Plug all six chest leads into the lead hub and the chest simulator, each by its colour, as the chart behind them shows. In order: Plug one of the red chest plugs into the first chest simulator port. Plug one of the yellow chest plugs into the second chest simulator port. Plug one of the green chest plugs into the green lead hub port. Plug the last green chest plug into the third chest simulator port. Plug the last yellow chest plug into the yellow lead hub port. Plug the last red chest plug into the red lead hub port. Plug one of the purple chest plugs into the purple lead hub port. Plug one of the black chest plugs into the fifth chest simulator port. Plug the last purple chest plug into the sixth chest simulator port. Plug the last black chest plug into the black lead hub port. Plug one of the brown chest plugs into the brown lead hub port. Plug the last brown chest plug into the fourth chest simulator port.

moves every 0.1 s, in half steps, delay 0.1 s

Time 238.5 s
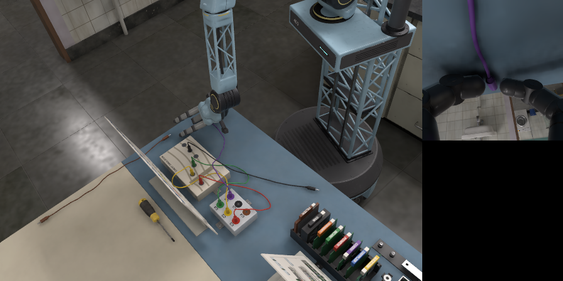C550 R460785520465582545412487454016t500479658i530625657m500519660r470624657e496616518

hold
Rt500503500m500496500
Rt500504500m500495500
Rt500504500m500495500
Rt500504501m500495500
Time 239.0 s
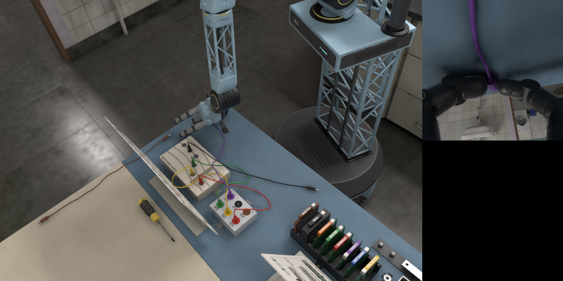C550 R460785520465582545412487454010t500482657i530625657m500515660r470624657e496616518

Rm500495500
Rt500503500m500495500
Rt500501498i500499501m500496497r500499501
Rt500506495i500493506m500488492r500494505
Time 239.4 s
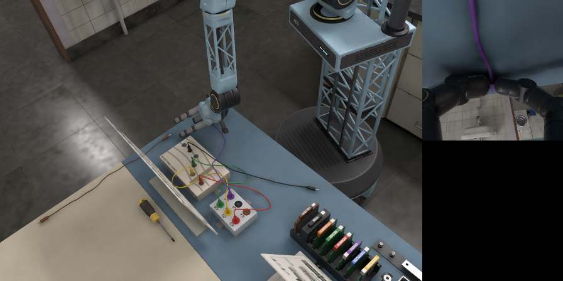C550 R460785520465582545412487454004t500484658i530625657m500512661r470624657e496616518

Rt500510493m500481487r500493506
Rt500508495i500492506m500485491r500492506
Rt500505497i500492506m500491495r500492506
Ri500492506r500492506
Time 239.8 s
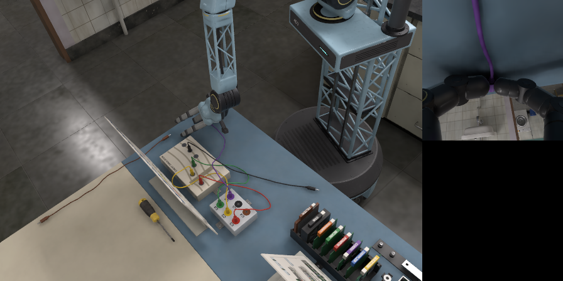C550 R460785521465582545412487454004t500484658i530617663m500512660r470616664e496616518

Ri500492505r500492505
Rt500506496i500492505m500490494r500492505
Rt500507495i500492505m500488492r500492505
Rt500509495i500492505m500486491r500492505
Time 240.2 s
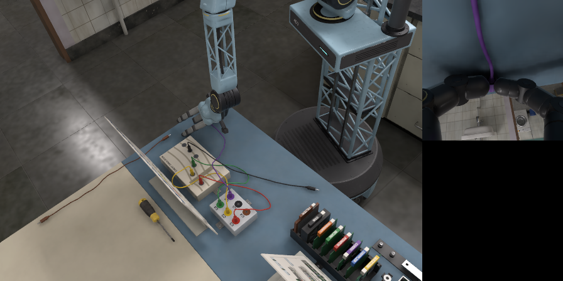C550 R460785520464582544412487454004t500484658i530612667m500512660r470607670e496616518

R500484500498502498500t500510494i500492505m500483489r500492504
R500456498490504499500t500512493i500492505m500481488r500495502
R496434494480506499500t500510493i500492505m500483489r500496502
R491428489470510498500t500509494i500491504m500486491r500496502
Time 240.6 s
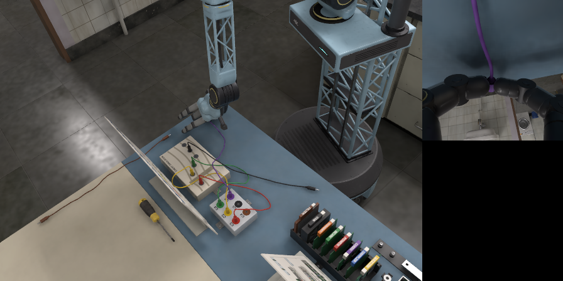C550 R459779520465585541411484457004t500484658i530604671m500512660r470598675e498612521

R489432481466512498500t500507495i500492504m500488493r500496502
R487438479464512498500t500509494i500494503m500486491
R487446477462510498500t500510494m500484490r500499500
R487452477462510496500t500511493m500482489
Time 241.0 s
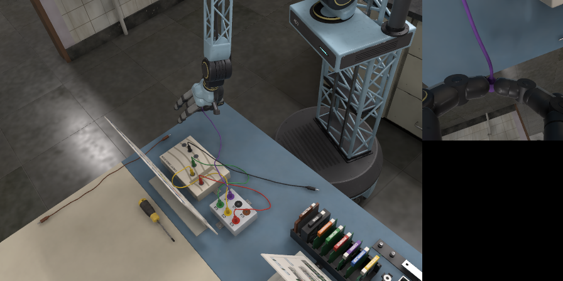C550 R457764515469593518408474471004t500484658i530595676m500512660r470594677e506593540

R485460477462512496500t500512492m500481488
R484466475462512496500t500513492m500480487
R484472471460510497500
R484476471460510497500
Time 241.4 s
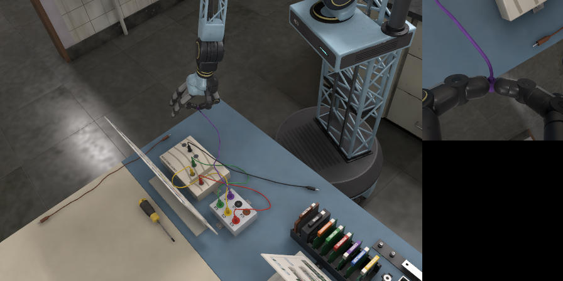C550 R454757508471596494405471487004t500484658i530594677m500512660r470594677e509587551

R484480469462510494500e504492530
R484486469464510494500e502498506
R482492467462510494500e505500480
R484494463462510494500e497506480
